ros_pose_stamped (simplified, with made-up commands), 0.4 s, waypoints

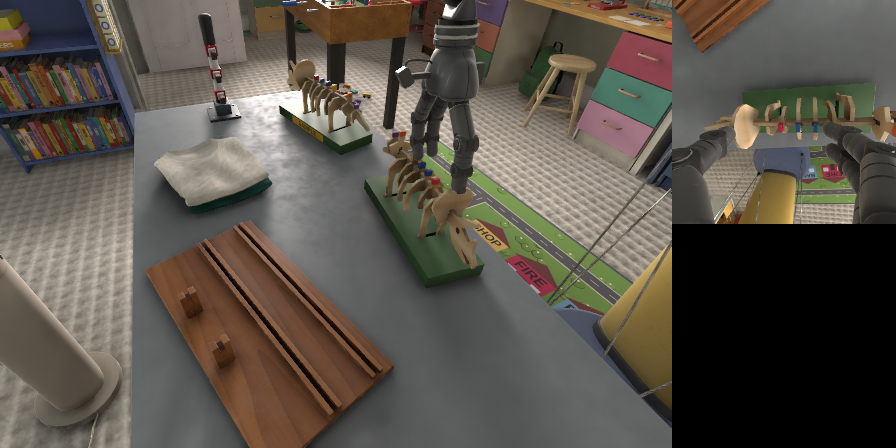R 624 -156 167, -2 17 -99, -4 -98 -17, 117, tips 0 -75 176, 15 60 179, -15 68 178. Camera 913 324 500, -17 -72 -67, -98 21 2
pose: {position: {x: 0.6239, y: -0.1562, z: 0.1672}, orientation: {x: -0.996, y: 0.020, z: 0.011, w: 0.085}}
gripper: {position: 0.1167}
thumb: {thumb_x: 0.0000, thumb_y: -0.0752, thumb_z: 0.1761}
index: {index_x: 0.0152, index_y: 0.0603, index_z: 0.1790}
middle: {middle_x: -0.0152, middle_y: 0.0676, middle_z: 0.1784}

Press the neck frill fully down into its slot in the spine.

pose: {position: {x: 0.6231, y: -0.1595, z: 0.1633}, orientation: {x: -0.997, y: 0.024, z: 0.009, w: 0.066}}
gripper: {position: 0.1183}
thumb: {thumb_x: 0.0000, thumb_y: -0.0655, thumb_z: 0.1781}
index: {index_x: 0.0152, index_y: 0.0830, index_z: 0.1756}
middle: {middle_x: -0.0152, middle_y: 0.0680, middle_z: 0.1783}
